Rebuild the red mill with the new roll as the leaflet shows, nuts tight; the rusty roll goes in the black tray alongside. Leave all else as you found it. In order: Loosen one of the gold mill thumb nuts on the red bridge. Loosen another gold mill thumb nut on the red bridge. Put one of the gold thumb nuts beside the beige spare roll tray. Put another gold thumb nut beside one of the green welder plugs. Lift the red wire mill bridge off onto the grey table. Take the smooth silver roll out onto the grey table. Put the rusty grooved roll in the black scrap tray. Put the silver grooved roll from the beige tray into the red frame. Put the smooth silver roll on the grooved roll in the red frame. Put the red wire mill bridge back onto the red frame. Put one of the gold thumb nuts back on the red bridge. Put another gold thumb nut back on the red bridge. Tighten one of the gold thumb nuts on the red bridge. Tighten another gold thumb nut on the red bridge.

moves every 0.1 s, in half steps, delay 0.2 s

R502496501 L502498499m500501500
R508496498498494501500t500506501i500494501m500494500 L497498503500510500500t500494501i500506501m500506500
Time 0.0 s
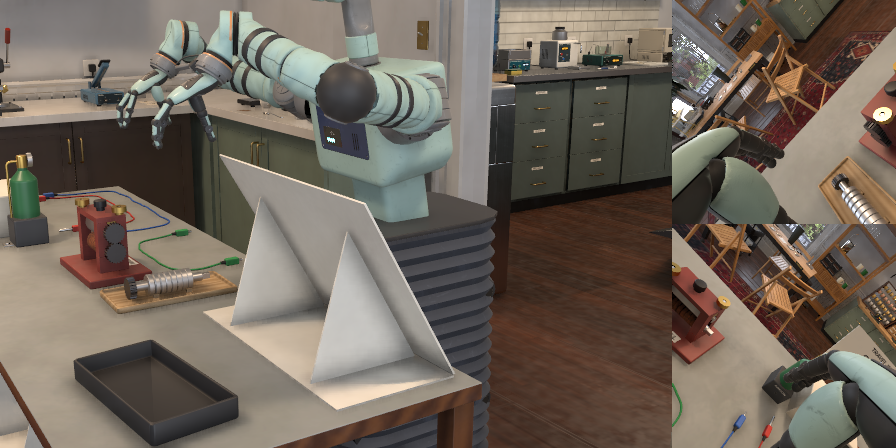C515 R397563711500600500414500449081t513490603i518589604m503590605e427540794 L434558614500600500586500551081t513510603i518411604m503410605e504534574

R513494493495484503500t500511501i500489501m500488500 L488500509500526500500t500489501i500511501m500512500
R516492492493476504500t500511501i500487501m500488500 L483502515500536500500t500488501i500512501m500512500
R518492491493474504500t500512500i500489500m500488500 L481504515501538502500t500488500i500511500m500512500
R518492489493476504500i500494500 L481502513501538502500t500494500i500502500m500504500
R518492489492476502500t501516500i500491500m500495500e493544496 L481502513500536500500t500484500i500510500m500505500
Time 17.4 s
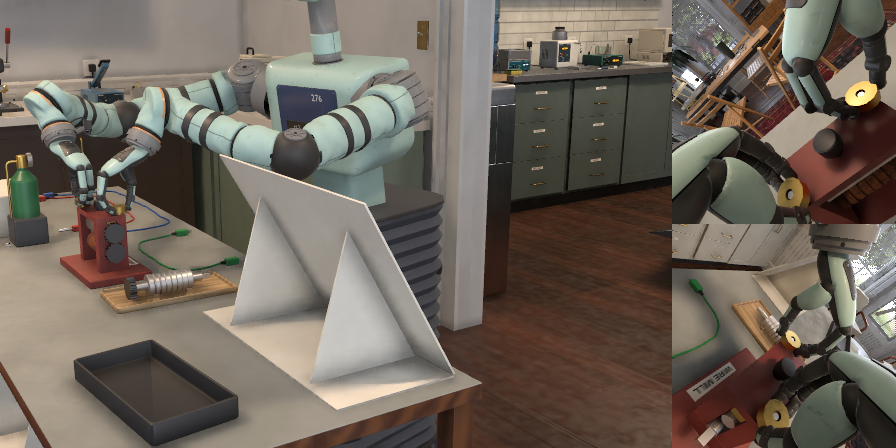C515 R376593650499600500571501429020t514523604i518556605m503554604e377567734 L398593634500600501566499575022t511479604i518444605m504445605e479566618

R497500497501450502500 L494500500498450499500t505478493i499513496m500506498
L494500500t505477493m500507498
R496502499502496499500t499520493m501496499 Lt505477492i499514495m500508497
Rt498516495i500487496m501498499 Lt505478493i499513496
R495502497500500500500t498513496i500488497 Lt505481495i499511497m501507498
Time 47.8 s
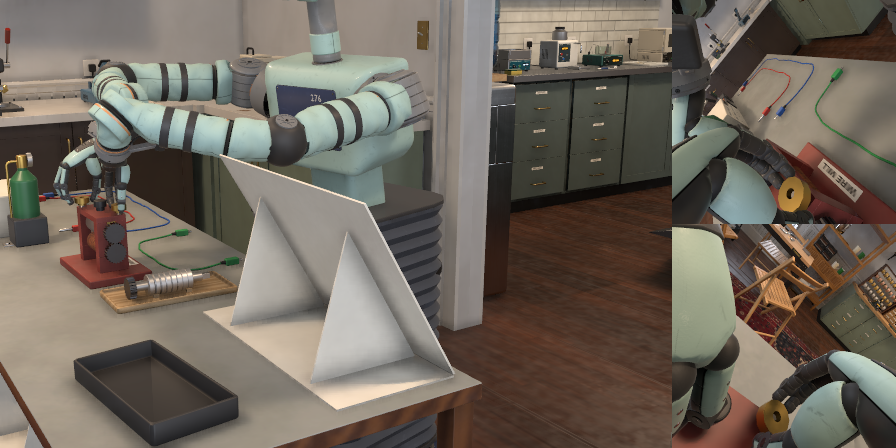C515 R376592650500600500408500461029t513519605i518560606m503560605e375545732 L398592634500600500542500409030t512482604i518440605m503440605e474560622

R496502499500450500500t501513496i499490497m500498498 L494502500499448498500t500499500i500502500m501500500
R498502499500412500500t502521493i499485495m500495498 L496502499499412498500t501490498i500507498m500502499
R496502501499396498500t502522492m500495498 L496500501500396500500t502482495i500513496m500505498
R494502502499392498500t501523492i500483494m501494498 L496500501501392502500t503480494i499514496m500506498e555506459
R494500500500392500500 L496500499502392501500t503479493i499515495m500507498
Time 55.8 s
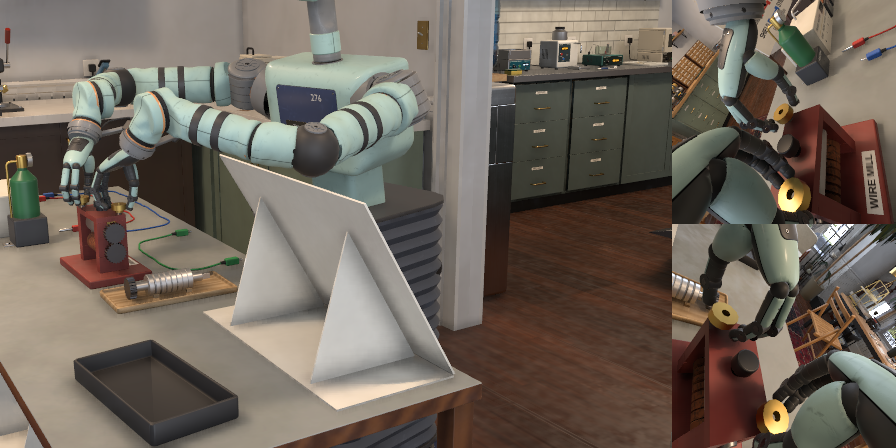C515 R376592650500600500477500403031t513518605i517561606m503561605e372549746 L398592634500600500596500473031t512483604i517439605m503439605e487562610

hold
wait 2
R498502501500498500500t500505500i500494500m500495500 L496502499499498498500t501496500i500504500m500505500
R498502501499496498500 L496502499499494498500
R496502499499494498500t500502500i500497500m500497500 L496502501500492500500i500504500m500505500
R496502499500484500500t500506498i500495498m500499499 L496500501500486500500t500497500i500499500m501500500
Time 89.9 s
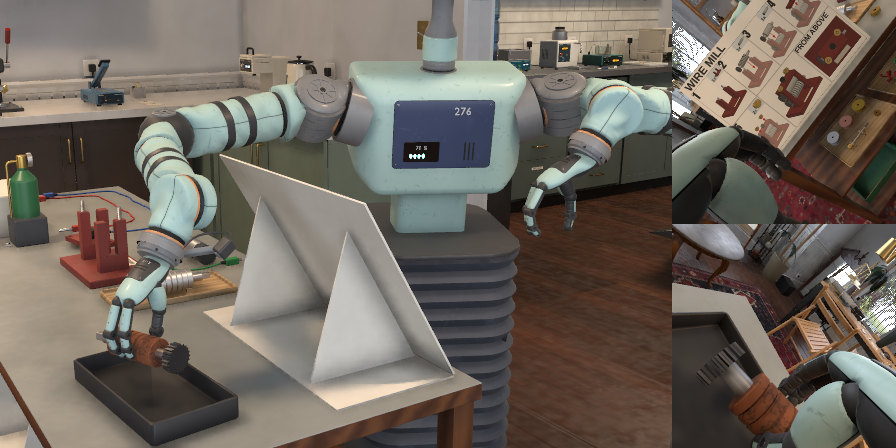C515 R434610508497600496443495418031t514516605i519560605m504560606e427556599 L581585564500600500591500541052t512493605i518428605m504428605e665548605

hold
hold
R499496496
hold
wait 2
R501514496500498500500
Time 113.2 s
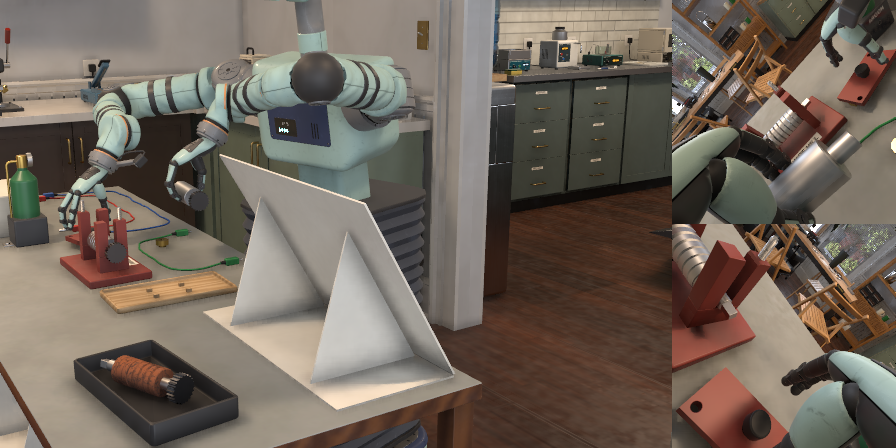C515 R369612684500600500430500428078t512494604i518585606m503585605e363562773 L425593665500600499584500554031t512483605i521441605m504439605e489533622

L415470450493498496500
L412486446493498498500
L412496446493500498500
L412500446493500498500
L415506450493498498500t506465486
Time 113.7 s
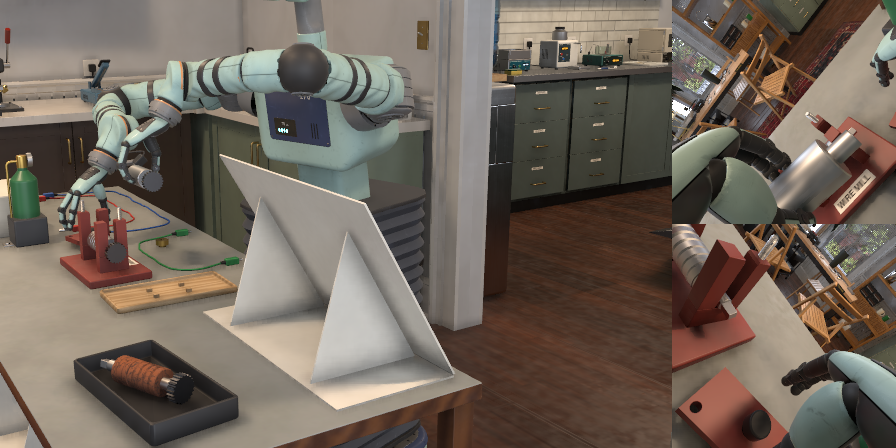C515 R369612684500600500430500428078t512494604i518585606m503585605e363562773 L403582651505600494584499554031t513483605i521441605m504439605e483530626

L439526464494500500500
L464544480
L483532492
hold
hold
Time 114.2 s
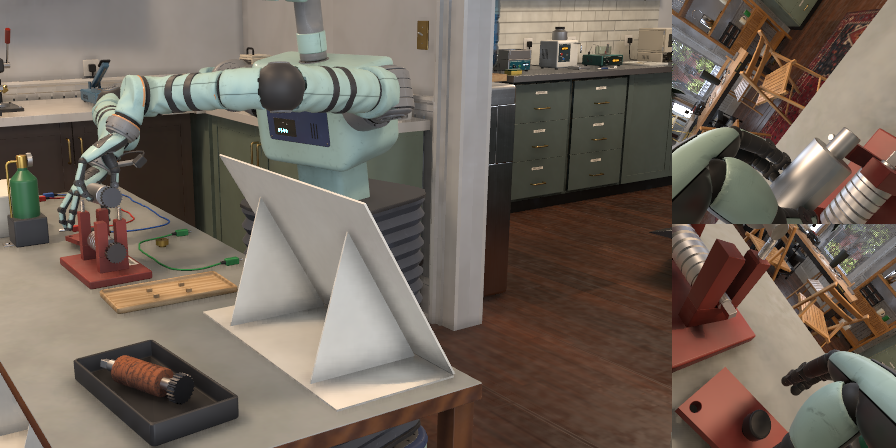C515 R369612684500600500430500428078t512494604i518585606m503585605e363562773 L388589641508599490584499554031t515484605i521440605m504439605e472538633

hold
L496500499498498501500
L497504497498498499500
L498504499498500499500
L498504499498500499500
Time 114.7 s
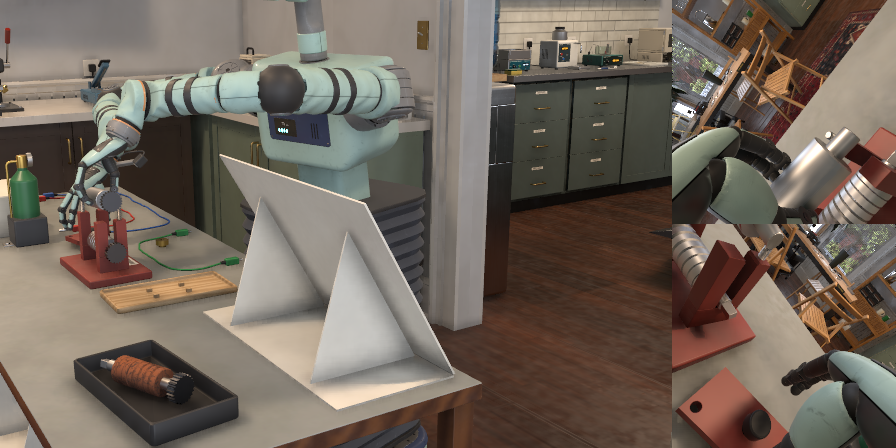C515 R369612684500600500430500428078t512494604i518585606m503585605e363562773 L388590641507599489583500555031t515484605i521441605m504439605e472539633

L496506501
L496510501
L496512501
L496512501
L496512501502500501500
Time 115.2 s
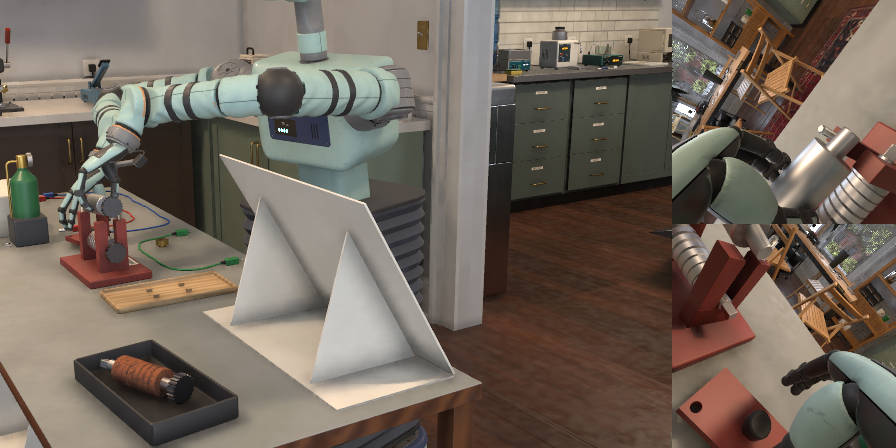C515 R369612684500600500430500428078t512494604i518585606m503585605e363562773 L388593640508599487583500555031t515484605i521441605m504439605e471541633

L496512501505500503500
L496506499505500503500
L496500501
hold
hold
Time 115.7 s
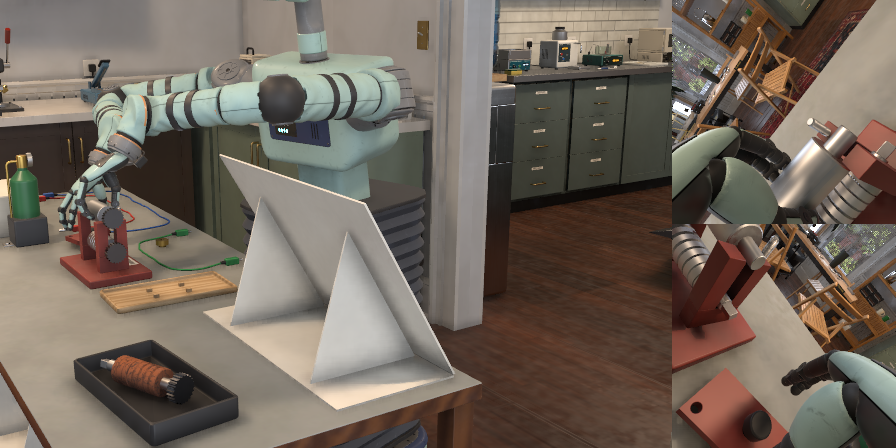C515 R369612684500600500430500428078t512494604i518585606m503585605e363562773 L388597640506599490583500555031t515484605i521441605m504439605e472543632

R499524502t500503500i500499500m500497500 L498508499505500503500
R499546502t500506500i500497499m500495500 L497520497510500506500
R498548501m500495500 L498524499
R498536499t500505500i500497499m500495500 L498520499
R498520501t500505500i500495500m500495500 L496510501
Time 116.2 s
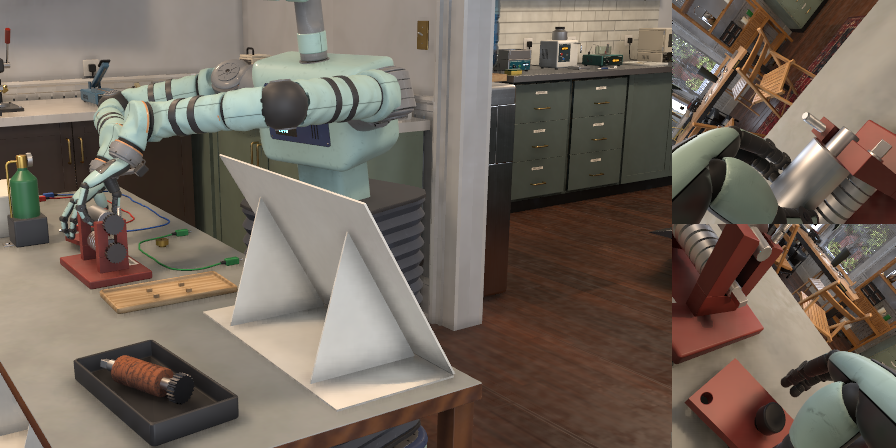C515 R369618684500600500430500428071t513499604i518582606m503581605e364565773 L388600640504600494583500555031t515484605i521441605m504439605e473546631

R499510502t500506500i500493500m500495500
Rt500506500i500493500m500495500
Rt500505500i500494500m500495500 Lt502465486i496525491m501511496
Rt501500500i500494500m500495500
Rt500499500i500494500m500495500
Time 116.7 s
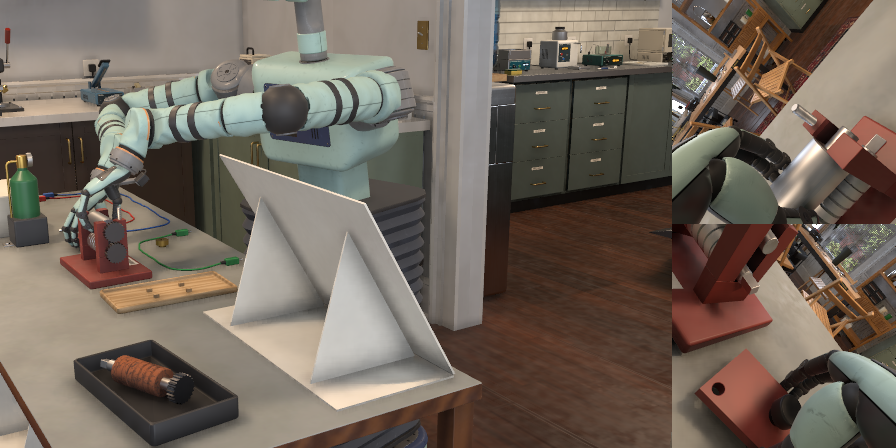C515 R369622684500600500430500428056t513505604i518574605m503574605e364568773 L388603640503600494583500555031t515484605i521441605m504439605e474548631

Rt500506500i500496500m500499500
Rt501522498i500489499m500495499
R498500501t502535493i500481497m500491498 L498496501
Rt503537491i500477496m500489498
Rt503537490i499476495m500487497
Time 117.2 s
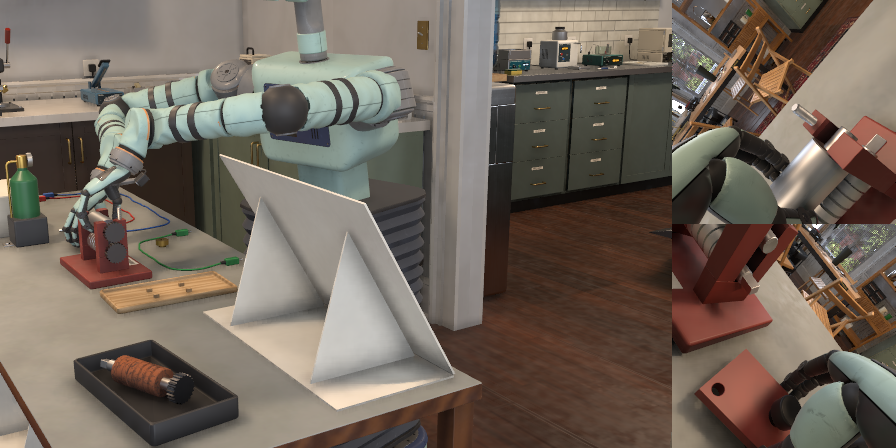C515 R369622684500600500430500428051t513507604i518570605m503571605e364568773 L388603640503600494583500555031t514484605i519440605m505439605e474548631

Ri499475495
R498498501 L496502499t502473491i498519494m500509497
R498486501 L496500499501500498500t501490498i499507498m500503499
R496468501500502500500 L496498501503500495500t500501500i500499500m500499500
R496452499 L496498499503500495500t500501500i500499500
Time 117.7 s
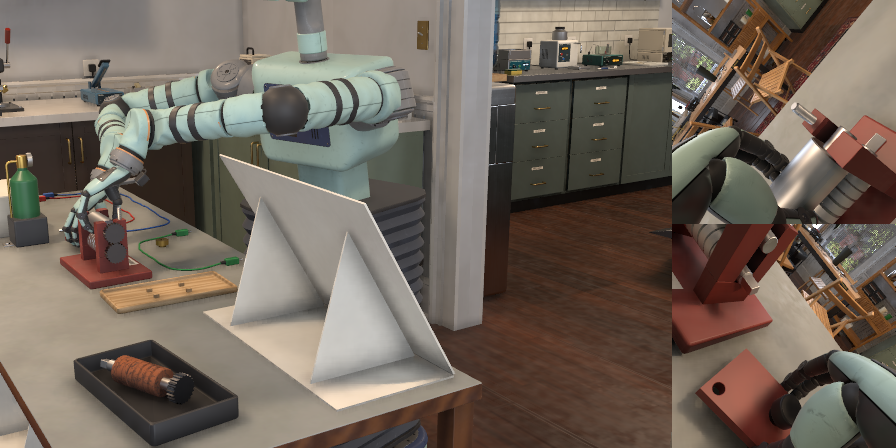C515 R369622684500600500430500428050t513508605i518570605m503571605e364568773 L388603640504600495583500555032t514484605i519440605m505439605e474548631

R498438499 L496496499503500495500t500501500i500498500m500498500
R498434501 L498490501503500495500t500501500i500498500m500498500
R498434501 L498476501t500505499i500495500m500494500
R496434499499502498500 L496444499499500502500t499508499i500489499m500490500
R497436497 L501416498495500505500t499506500i499492500m499492500e526444481
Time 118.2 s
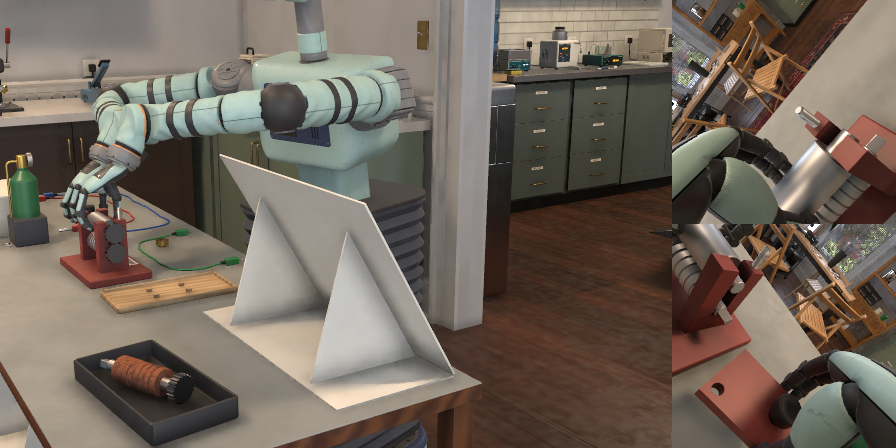C515 R369607684500600500429500429050t513508605i518570605m503571605e363561773 L388601640508600497583495555038t514487605i519437606m505436605e473547632

R500438492 L527418493497506505500t499502500i499496500m499497500e549442465
R502440485 L556438485499512504500i499501500m499501500
R508444475500502500500 L581466477501518502500
R512450466500504500500 L598490472502520499500i500501500
R514458457500508500500 L604502471504522499500
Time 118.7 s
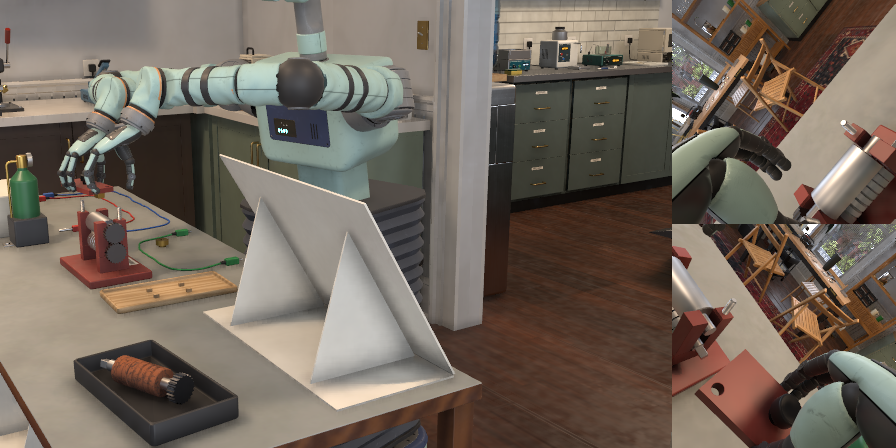C515 R370590682501600500429500430050t513508605i518570605m503571605e362552771 L397583638502600494587501550051t513493604i518429605m504429605e481536626

R516468450500510500500 L603502473504522499500
R519480447500508500500 L603502473503522497500
R521488445500508500500 L603502473503522497500
R520492443500508500500 L603502473503522497500
R520496443500508500500 L605504473501522498500
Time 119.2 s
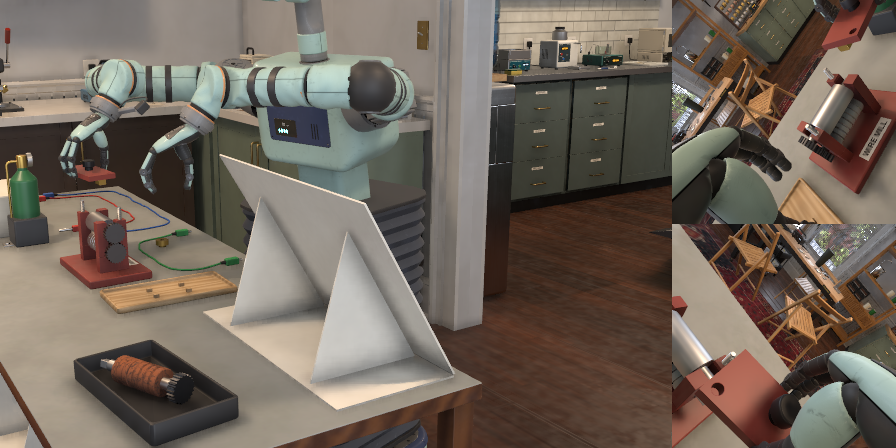C515 R375582670501600500424501435050t513508605i518570605m503571605e362548755 L423582631501600496594501533051t513493604i518429605m504429605e511536613

R521498445498508501500 L603510473501524498500
R522498443498508501500 L599522476503526497500
R520500443498508501500 L583550478504528499500
R520500443498506501500 L561576482504528499500
R518510450500506500500 L534596489504526499500
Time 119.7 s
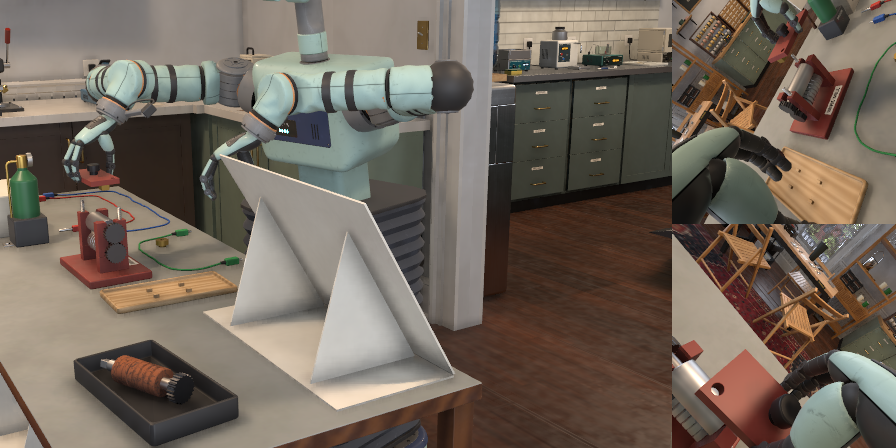C515 R382581653500600501419501442050t513508605i518570605m503571605e367547737 L454586624500600497600500509051t513493604i518430605m504429605e544536615

R514522457500506500500 L512604497504524499500
R506528474 L500596500501520498500e503532497
R500528492 L498578501500514500500
R498518501 L497546503500508500500
hold
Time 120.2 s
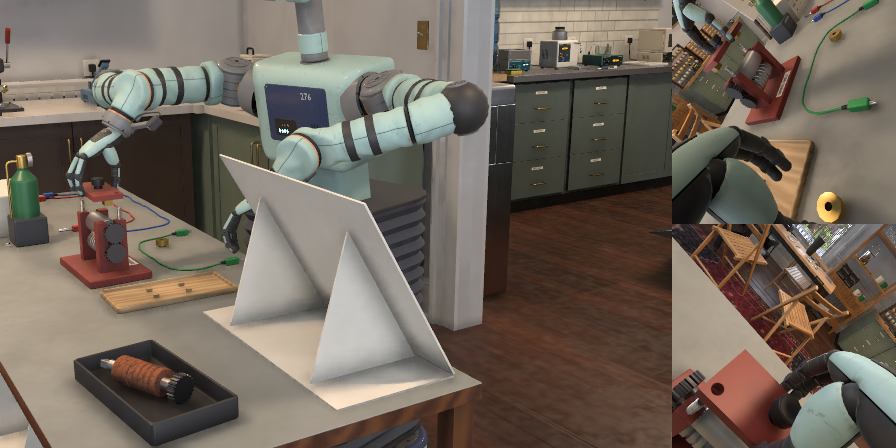C515 R387587642500600501416501446050t513508605i518570605m503571605e374548724 L461611622500600500599500486051t513493604i518430605m504430605e551545616

hold
L498500501
hold
R496502499497500497500
R496504501497498495500
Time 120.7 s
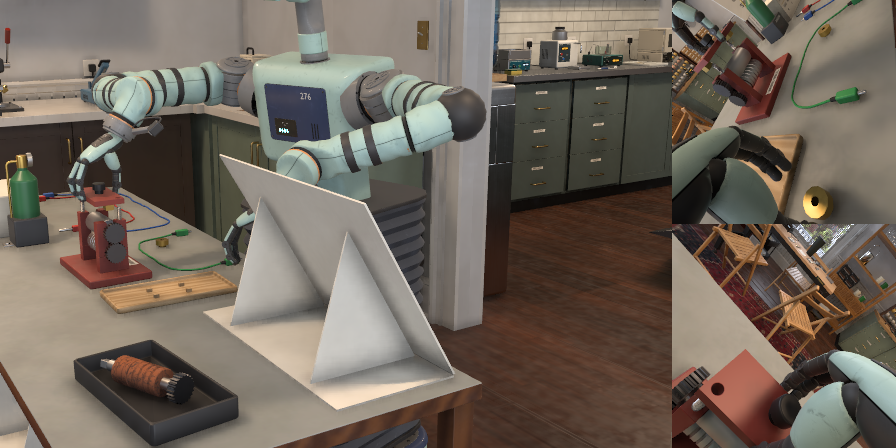C515 R387588642500600500416500445050t513508605i518570605m503571605e374550724 L461615622500600500599500484051t513493604i518430605m504430605e550547616

R496506501497498497500
R496506501497498497500
R498508501
R498508501
R498508501
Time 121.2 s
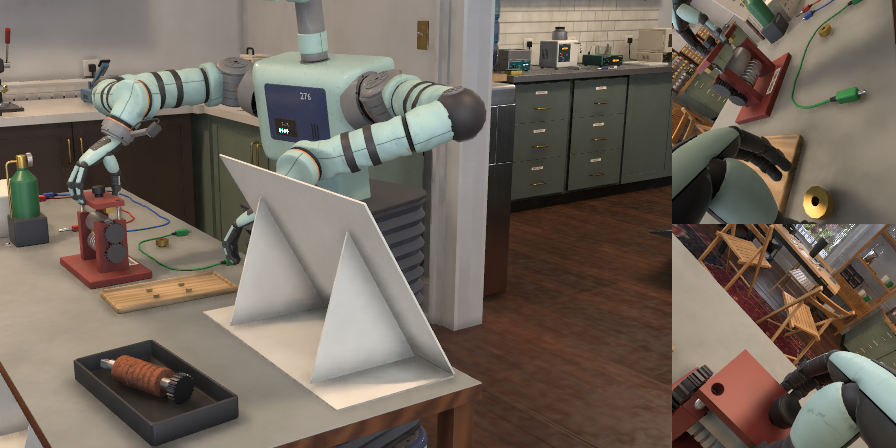C515 R387590642503600498417501444050t513508605i518570605m503571605e373552726 L461615622500600500599500484051t513493604i518430605m504430605e550547616

R498508499
R496510499
R496508501
R498508501
R498508501
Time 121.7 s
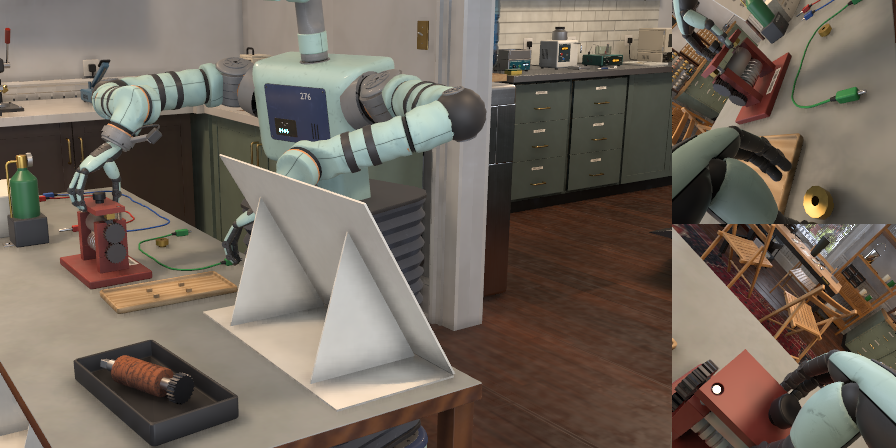C515 R387593642503600498417501444050t513508605i518570605m503571605e373553726 L461615622500600500599500484051t513493604i518430605m504430605e550547616

R496510499
R496510499
R498508501
R496506501
R496504501
